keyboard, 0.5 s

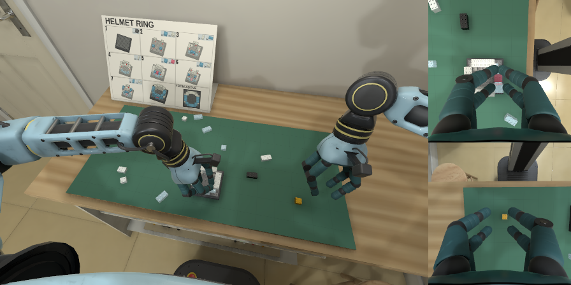R 252 423 186, -7 93 -36, -98 -1 19, 27, tips 19 -22 131, 19 21 131, -19 22 131, -19 -22 131. L -28 478 215, 37 93 -7, -19 0 -98, 0, tips 19 4 131, 19 -9 131, -19 -15 131, -19 13 131. Base. Head 10 53. Camera 1354, 0 80 59, 100 0 0

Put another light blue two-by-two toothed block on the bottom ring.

L> f1 thumb 0 1 0 index 0 -1 0
